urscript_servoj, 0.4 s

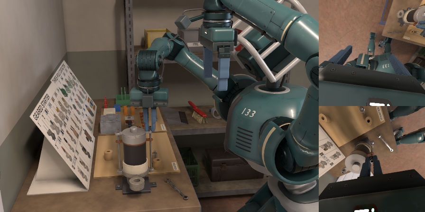R joints 129 24 -102 100 -55 89 -5, 390 -57 208, 0 0 -100, -97 24 0, 9. L joints 170 37 -117 93 -27 114 -125, 263 188 417, 0 0 -100, 0 -100 0, 110. Torso joints 257. Base. Camera 502 987 625, -13 -94 -32, -99 14 -1
servoj([2.2441, 0.4163, -1.7871, 1.7386, -0.9529, 1.5525, -0.0829]) # right
rq_move(234) # right
servoj([2.9727, 0.6450, -2.0345, 1.6250, -0.4713, 1.9907, -2.1810]) # left
rq_move(0) # left
set_torso([0.257])
set_base([0.000, 0.000, 0.0000])

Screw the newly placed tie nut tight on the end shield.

servoj([2.3575, 0.3841, -1.9262, 1.7362, -0.8559, 1.4671, 0.5780]) # right
rq_move(240) # right
servoj([2.9728, 0.6445, -2.0344, 1.6233, -0.4712, 1.9919, -2.1814]) # left
set_base([0.000, 0.000, -0.0001])
